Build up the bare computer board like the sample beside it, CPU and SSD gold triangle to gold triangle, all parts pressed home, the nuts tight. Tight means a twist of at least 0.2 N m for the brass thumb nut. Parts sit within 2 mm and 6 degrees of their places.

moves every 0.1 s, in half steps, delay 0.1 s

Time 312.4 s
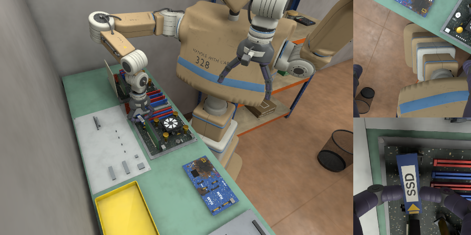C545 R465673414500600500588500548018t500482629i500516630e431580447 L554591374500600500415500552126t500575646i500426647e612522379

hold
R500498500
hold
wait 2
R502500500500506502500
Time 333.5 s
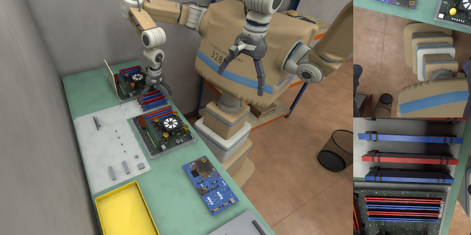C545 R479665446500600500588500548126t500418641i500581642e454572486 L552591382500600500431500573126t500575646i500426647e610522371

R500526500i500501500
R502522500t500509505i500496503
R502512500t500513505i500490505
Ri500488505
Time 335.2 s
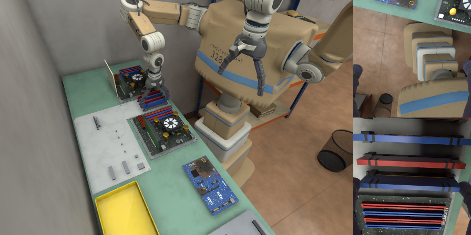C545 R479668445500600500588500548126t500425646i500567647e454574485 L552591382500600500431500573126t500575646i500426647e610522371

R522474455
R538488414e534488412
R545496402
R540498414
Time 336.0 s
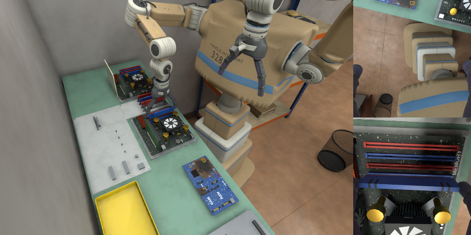C545 R488664423500600501588500548126t500424646i500567647e464571464 L553591382500600500431500573126t500575646i500426647e610522372

R500498502498500500500
L502498502
hold
R502500504496500500500
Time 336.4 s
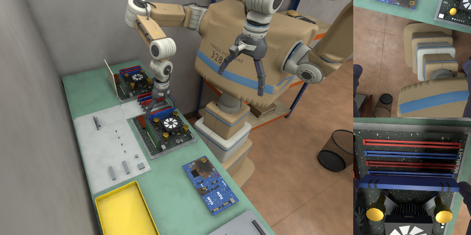C545 R488665422500600500588500548126t500424646i500567647e464572464 L553591382500600500431500573126t500575646i500426647e610522371

R502502506494500500500
R502502506
hold
hold
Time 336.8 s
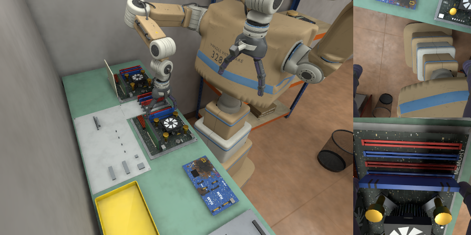C545 R489665423500600497588502548126t500424646i500567647e463572465 L553591382500600500431500573126t500575646i500426647e610522371

Rt500511503i500479503
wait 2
R502498502
R504502502
R504504502
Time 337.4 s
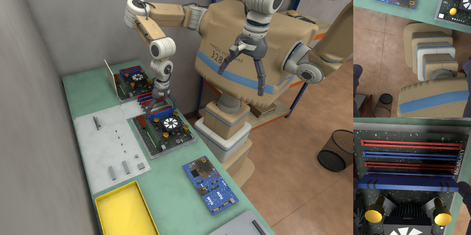C545 R489665423500600497588502548126t500423645i500566647e463573465 L553591382500600500431500573126t500575646i500426647e610522371

R502506500
R500504500
R500502502
hold
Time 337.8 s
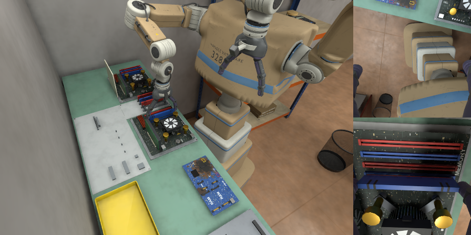C545 R489667423500600497588502548126t500423645i500566647e463573465 L553591382500600500431500573126t500575646i500426647e610522371

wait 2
Rt500509504i500485503
Rt500503501i500495501
Rt500499500i500501500
Rt500497499i500503500
R502496502t500495498i500505501
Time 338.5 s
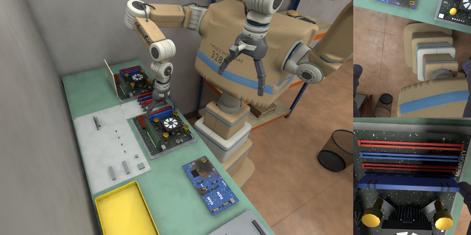C545 R489667423500600497588502548126t500422644i500568647e463574465 L553591382500600500431500573126t500575646i500426647e610522372

Rt500493496i500512497
Rt500499499i500509497
hold
Rt500503501
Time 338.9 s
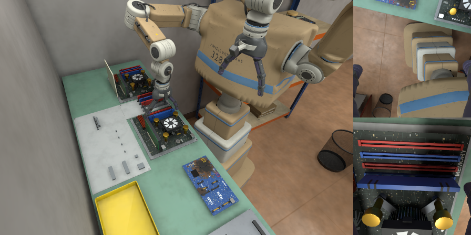C545 R489667423500600497588502548126t500416642i500578645e463574465 L553591382500600500431500573126t500575646i500426647e610522371

hold
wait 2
R502496500t500498499i500503498
R502486502
R500474506
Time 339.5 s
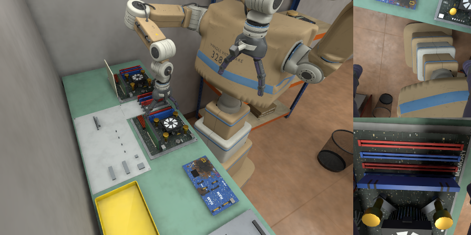C545 R489667423500600497588502548126t500419642i500580644e463574465 L553591382500600500431500573126t500575646i500426647e610522371

R487472529i500501499
R475480555502500500500
R464488580
R459494592504500500500e466492584
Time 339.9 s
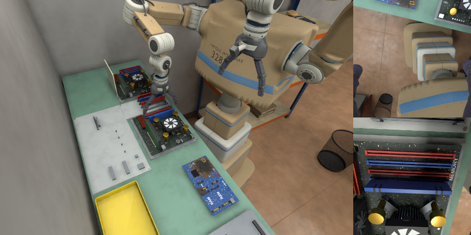C545 R486662429500600497588502548126t500417641i500582642e460571471 L553591382500600500431500573126t500575646i500426647e610522371

R457500596e471496590
R460502586504500500500
R473510559
R486514535
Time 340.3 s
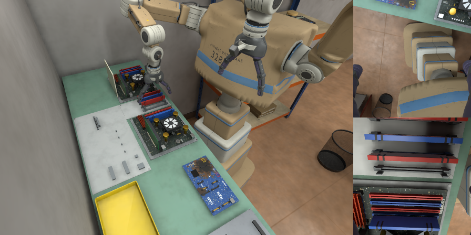C545 R477663447500600499588501548126t500417641i500582642e454570490 L552591382500600500431500573126t500575646i500426647e610522371

R497510514
hold
hold
hold
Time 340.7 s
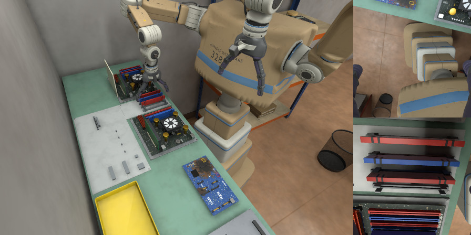C545 R475665452500600500588500548126t500417641i500582642e453572494 L552591382500600500431500573126t500575646i500426647e610522371

R502498500
R502500500
R504508500
R504518498
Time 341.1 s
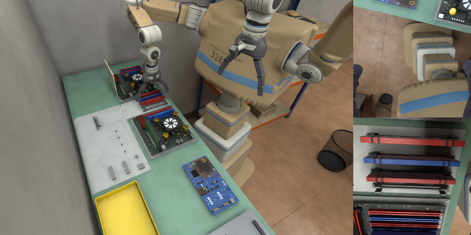C545 R475665452500600500588500548126t500417641i500582642e453572494 L552591382500600500431500573126t500575646i500426647e610522371

R504524498
R502522500t500507504i500494503
R502512502t500513505i500488505
Rt500512504
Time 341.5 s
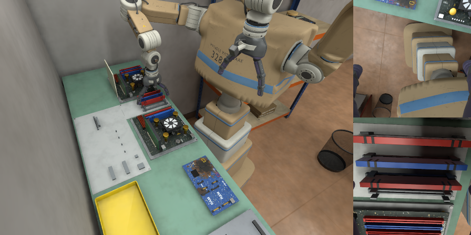C545 R475670452500600500588500548126t500421644i500580643e452576492 L552591382500600500431500573126t500575646i500426647e610522371

Rt500508501i500491502
Rt500493497i500493501
Rt500496499i500493502
Rt500503502i500487504
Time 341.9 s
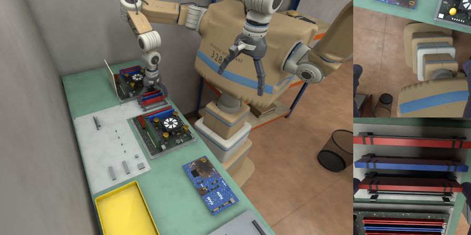C545 R475671452500600500588500548126t500424644i500570646e452576492 L552591382500600500431500573126t500575646i500426647e610522371

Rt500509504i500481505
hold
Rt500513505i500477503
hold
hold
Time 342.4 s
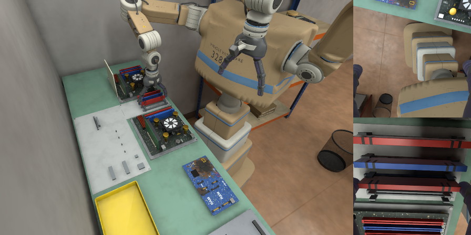C545 R475671452500600500588500548126t500425645i500568647e452576493 L553591382500600500431500573126t500575646i500426647e610522371

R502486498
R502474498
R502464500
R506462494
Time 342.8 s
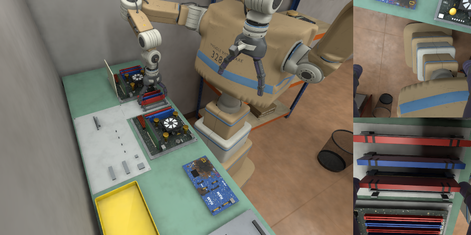C545 R475668451500600500588500548126t500425646i500567647e452574493 L552591382500600500431500573126t500575646i500426647e610522371

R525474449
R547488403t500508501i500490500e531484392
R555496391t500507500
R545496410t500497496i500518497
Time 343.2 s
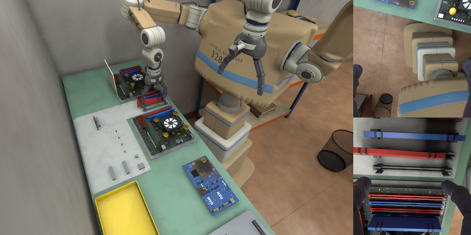C545 R480663441500600500588500548091t500438650i500546650e456570482 L552591382500600500431501573126t500575646i500426647e610522372

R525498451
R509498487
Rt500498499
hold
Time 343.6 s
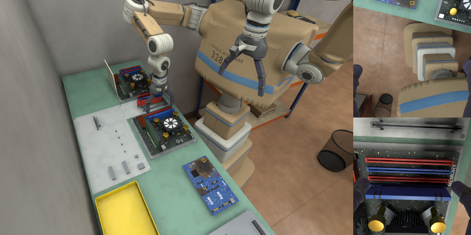C545 R486663429500600500588500548109t500436646i500561647e461570470 L553591382500600500431500573126t500575646i500426647e610522372

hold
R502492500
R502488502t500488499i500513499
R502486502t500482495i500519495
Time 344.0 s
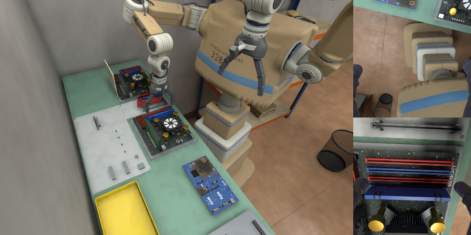C545 R486663429500600500588500548112t500435646i500563647e461570470 L553591382500600500431500573126t500575646i500426647e610522372

R500486504i500515495
R495488510496500500500t500493497
R489490521492500498500
R482492533488502497500
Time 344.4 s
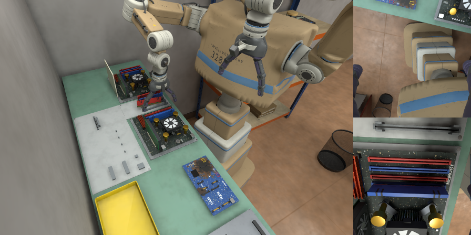C545 R485661430500600499588501548126t500418641i500581642e460569472 L553591382500600500431500573126t500575646i500426647e610522372

R474494541484502497500
R472496545484502497500
R472498545482502497500
R474500543484502497500
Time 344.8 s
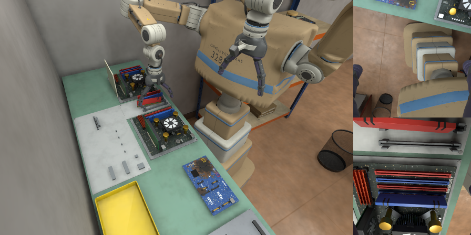C545 R480660437502599488588504547126t500418641i500582642e454570488 L553591382500600500431500573126t500575646i500426647e610522371

R476500541484500497500
R478500539484500497500
R478502539484502497500
R480504535488502497500
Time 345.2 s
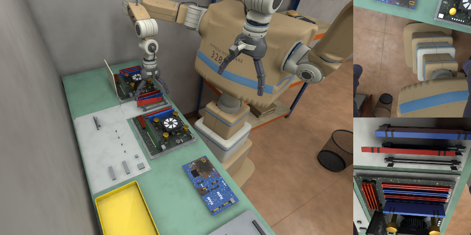C545 R474660446505597476589507545126t500418642i500582642e452575509 L552591382500600500431500573126t500575646i500426647e610522371

R485504527490500499500
R491508516494500498500
R495510510496500498500
R496510508496502500500
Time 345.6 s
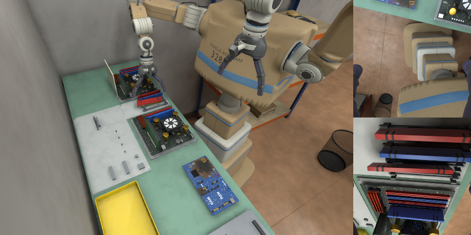C545 R471662451506595468589509544126t500418642i500582642e453580523 L552591382500600500431500573126t500575646i500426647e610522371

R496510508
R500504506498500500500
hold
hold
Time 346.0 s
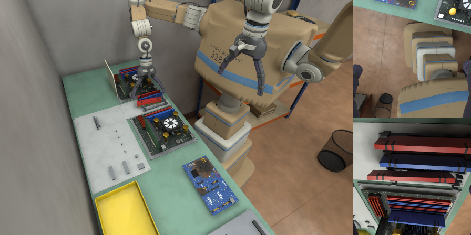C545 R470664453506594466590510543126t500418642i500582642e454582527 L552591382500600500431500573126t500575646i500426647e610522371

R502498500
hold
R502500500
R504508496498500500500
R506520492
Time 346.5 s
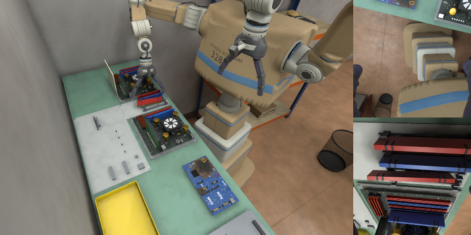C545 R469664453507594466590509544126t500418642i500582642e454582527 L552591382500600500431500573126t500575646i500426647e610522371

R505524490e493506486
R503522490t500509504i500495503e495504484
R504512494t500515505i500489505
hold
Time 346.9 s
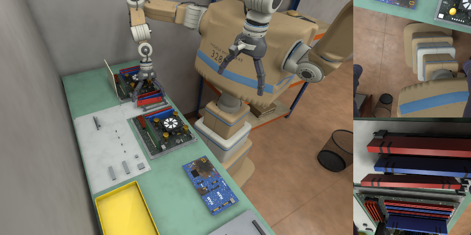C545 R470669451507594465590510544126t500419642i500581642e453584524 L552591382500600500431500573126t500575646i500426647e610522371

Rt500503501i500490503
Rt500491497i500495502
R502498500t500496500i500488504
Rt500506502i500485504
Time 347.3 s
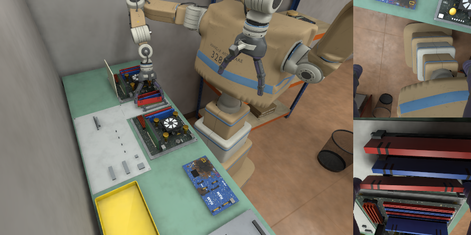C545 R470670451507593465590510543126t500426645i500572646e453584524 L552591382500600500431500573126t500575646i500426647e610522372

Ri500481504
Rt500510503i500480503
Rt500512505i500478503
Rt500513505i500479502
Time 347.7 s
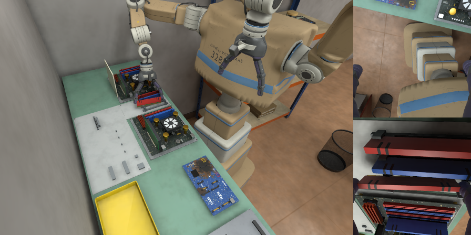C545 R470670451507593465590510543126t500424645i500567648e453584524 L552591382500600500431500573126t500575646i500426647e610522372

hold
hold
hold
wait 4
R502490502
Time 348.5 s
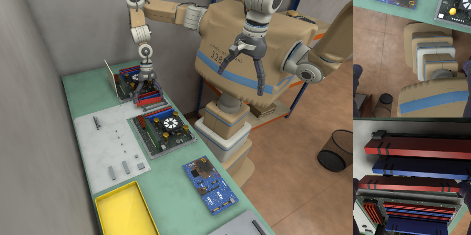C545 R470670451507593465589510543126t500424645i500567647e453584524 L552591382500600500431500573126t500575646i500426647e610522372

R502482504
R502476506
R503474510
hold
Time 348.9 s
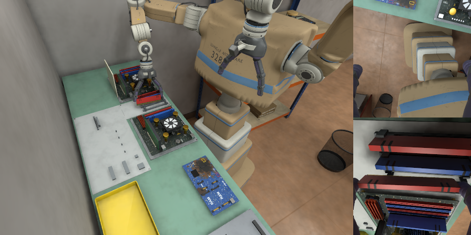C545 R470667452507593465589510544126t500424645i500567647e454583525 L552591382500600500431500573126t500575646i500426647e610522372

R502492502
hold
hold
R502482500
R508470492502500500500
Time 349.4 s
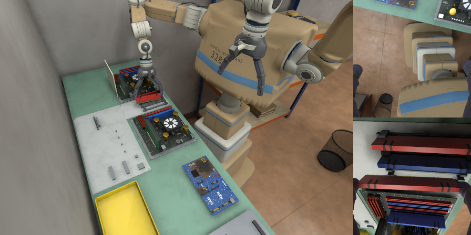C545 R470665452507594465590510543126t500424645i500567647e454582527 L552591382500600500431500573126t500575646i500426647e610522372

R534472452514498501500
R559484411528496505500e480448305
R572492388534496508500t500512504i500479503e508448263
R573498392532496508500e541460284
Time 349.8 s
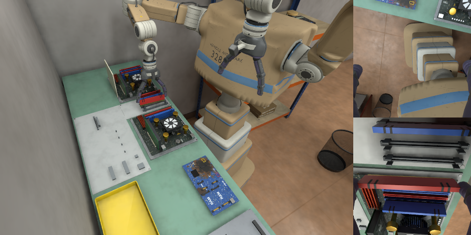C545 R477661440505597478589505546126t500424645i500567647e451576507 L552591382500600500431501573126t500575646i500426647e610522371

R556510425522498505500
R534518460512498501500
R515514485504498500500
hold
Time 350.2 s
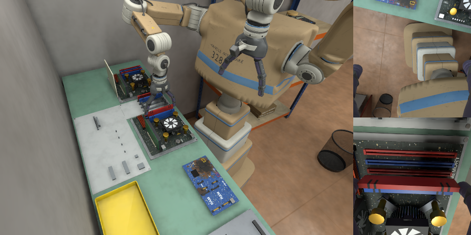C545 R487664426503600493588501548126t500424645i500567647e459572473 L553591382500600500431500573126t500575646i500426647e610522372

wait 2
R502498502
hold
R500498504
hold
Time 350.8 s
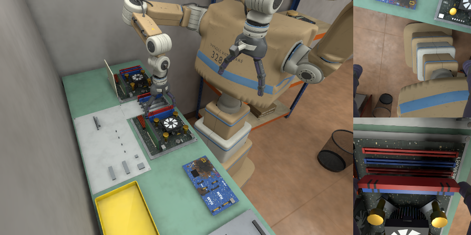C545 R487665426503600493588501548126t500424645i500567647e459572472 L553591382500600500431500573126t500575646i500426647e610522372

hold
hold
R502500502504500502500
R502502502506500504500
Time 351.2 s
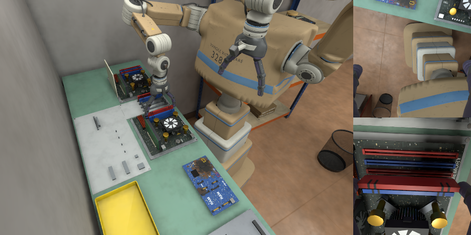C545 R487665426503600493588501548126t500424645i500567647e459572472 L553591382500600500431500573126t500575646i500426647e610522372

R502502500508500506500
R502502500508502506500
hold
hold
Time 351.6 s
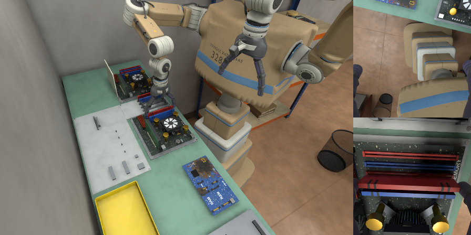C545 R487666426500600498588501548126t500424645i500567647e462572468 L553591382500600500431500573126t500575646i500426647e610522372

hold
R500498502500498500500
hold
R502502500
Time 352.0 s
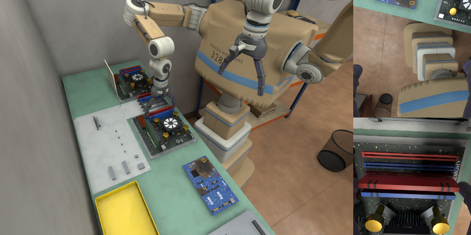C545 R487666427499600499588501548126t500424645i500567647e462572468 L553591382500600500431500573126t500575646i500426647e610522372

R502504500
R502506502t500511504i500478504
R502504502
R502502502
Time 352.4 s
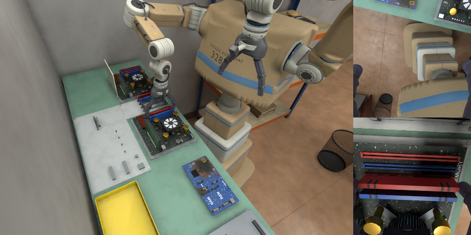C545 R487667426499600499588501548126t500423645i500566647e462573467 L553591382500600500431500573126t500575646i500426647e610522372

hold
hold
Rt500506502i500490502
R500498502t500501500i500501500
Rt500498499i500502500
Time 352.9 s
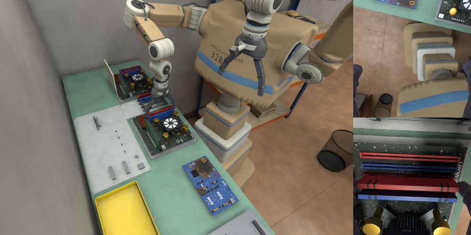C545 R487667426499600499588501548126t500423644i500566647e462573467 L553591382500600500431500573126t500575646i500426647e610522372

Rt500496498i500504500
Rt500492495i500511497
Rt500495497i500511497
Rt500501500i500507497
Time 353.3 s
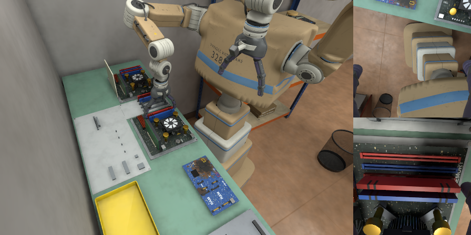C545 R487667426499600499588501548126t500417641i500575645e462573467 L553591382500600500431500573126t500575646i500426647e610522372

hold
Rt500503502
hold
R502490500t500499499i500503498
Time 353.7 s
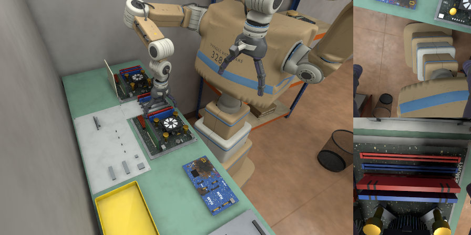C545 R487667426499600499588501548126t500419642i500579643e462573467 L553591382500600500431500573126t500575646i500426647e610522372

R502478500
R495472518
R479474549t500499500i500501500
R464482576
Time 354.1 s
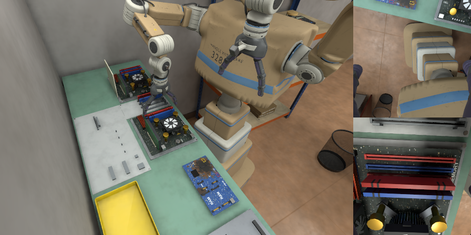C545 R486664429499600499588501548126t500418641i500581642e461571469 L553591382500600500431500573126t500575646i500426647e610522372

R455490594502500500500
R453496603e469500602
R455500600e477500605
R464506582
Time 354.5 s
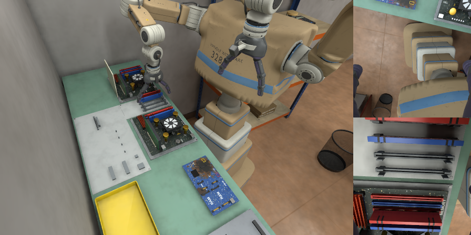C545 R476662449499600499588501548126t500417642i500582642e454570488 L552591382500600500431500573126t500575646i500426647e610522372

R479514549502500500500
R489514525
hold
hold
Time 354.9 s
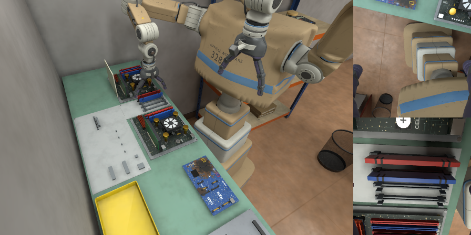C545 R471665458500600500588500548126t500417642i500582642e452572502 L552591382500600500431500573126t500575646i500426647e610522372

hold
hold
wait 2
R504498498
hold
